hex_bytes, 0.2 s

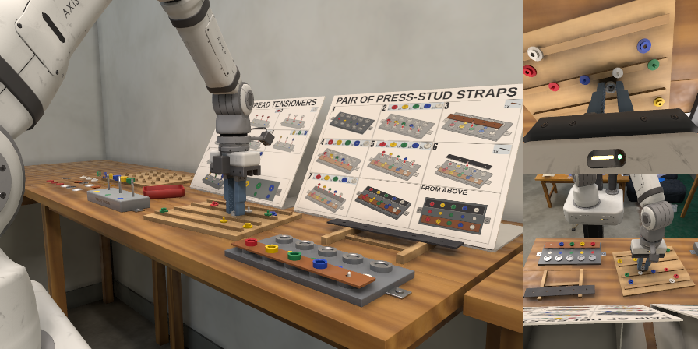R -58 186 847, 0 100 0, 68 0 -73, 18. Camera 212, 0 13 99, 100 2 0

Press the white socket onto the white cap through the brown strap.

7D8871729800800800FFF
